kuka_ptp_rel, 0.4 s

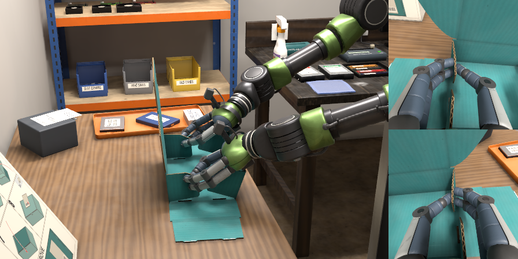R joints -14 -23 89 82 -28 17, 446 -108 51, 84 -1 -53, -1 -100 1, 0, tips 0 -7 145, 12 7 146, -12 7 146. L joints -15 -23 89 82 -28 18, 447 101 52, 84 -1 -54, 0 -100 0, 0, tips 0 9 144, 12 -6 145, -12 -5 146. Torso joints 781. Base. Camera 513 1135 596, -6 -92 -38, -100 8 -2

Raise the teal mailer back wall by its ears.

R: PTP_REL {A1 -0.09, A2 -0.19, A3 0.00, A4 0.66, A5 0.07, A6 -1.02}
L: PTP_REL {A1 -0.28, A2 -0.17, A3 0.25, A4 -0.03, A5 0.43, A6 0.07}
